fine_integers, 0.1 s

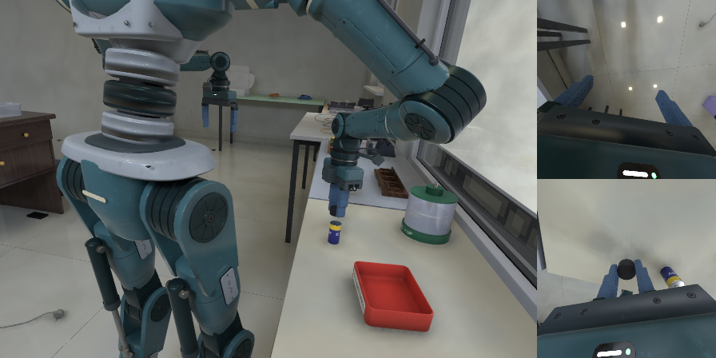R 331 -272 43, -1 0 -100, -64 -77 0, 28. L 463 218 168, 0 0 -100, 0 100 0, 110. Base. Camera -394 -492 369, 82 48 -33, 52 -85 6
33129,-27192,4346,29516,-10683,-110,2842,46349,21828,16832,5,-31405,8,11000,0,0,0

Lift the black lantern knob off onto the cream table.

33049,-27084,1723,29506,-10669,-60,0,46346,21829,16828,7,-31404,7,11000,-3,-5,0
